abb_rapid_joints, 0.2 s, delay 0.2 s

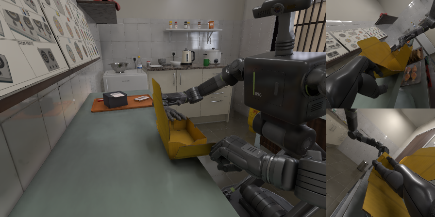R joints 44 46 -37 93 126 -65 -78, 472 -125 807, 5 62 -78, -2 78 62, 49, tips 69 88 87, 34 146 93, 6 157 97, -23 147 95, -50 127 77. L joints 27 52 -9 103 121 -60 -61, 480 215 876, 24 -63 -74, -26 69 -67, 10, tips 16 -30 124, 16 -66 126, 6 -44 71, -10 -40 63, -21 -39 57. Torso joints 183. Base. Camera 745 562 1169, -29 -90 -33, -95 31 -1
T_ROB_R: MoveAbsJ [44.1,46.2,-37.2,92.8,125.5,-64.6,-77.5], vmax, fine, tool0;
T_ROB_R: g_MoveTo 49.0;
T_ROB_R: Set_thumb [69.0,87.6,86.9];
T_ROB_R: Set_index [34.4,145.9,93.2];
T_ROB_R: Set_middle [5.8,157.3,97.5];
T_ROB_R: Set_ring [-23.0,146.8,95.0];
T_ROB_R: Set_little [-50.5,126.6,77.2];
T_ROB_L: MoveAbsJ [26.9,52.4,-8.7,103.0,121.4,-59.7,-61.2], vmax, fine, tool0;
T_ROB_L: g_MoveTo 10.2;
T_ROB_L: Set_thumb [16.1,-29.7,124.3];
T_ROB_L: Set_index [16.0,-66.2,126.1];
T_ROB_L: Set_middle [6.4,-43.5,71.0];
T_ROB_L: Set_ring [-9.6,-40.0,63.0];
T_ROB_L: Set_little [-21.0,-39.4,56.9];
Set_torso [183.2];
Set_base [0.0,0.0,0.0];

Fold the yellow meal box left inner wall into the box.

T_ROB_R: MoveAbsJ [44.2,46.0,-37.7,92.3,125.0,-64.8,-77.2], vmax, fine, tool0;
T_ROB_R: g_MoveTo 47.8;
T_ROB_R: Set_thumb [69.0,87.6,87.0];
T_ROB_R: Set_index [35.5,143.9,95.8];
T_ROB_R: Set_middle [5.7,157.4,97.6];
T_ROB_R: Set_ring [-23.4,147.7,93.2];
T_ROB_R: Set_little [-50.5,126.6,76.2];
T_ROB_L: MoveAbsJ [37.0,45.9,-16.3,99.0,123.1,-65.1,-60.4], vmax, fine, tool0;
T_ROB_L: g_MoveTo 23.2;
T_ROB_L: Set_thumb [14.8,-21.0,124.7];
T_ROB_L: Set_index [14.5,-72.0,124.6];
T_ROB_L: Set_middle [6.4,-43.2,73.5];
T_ROB_L: Set_ring [-9.6,-40.0,65.9];
T_ROB_L: Set_little [-20.9,-39.0,59.2];
Set_base [0.1,-0.1,0.0];
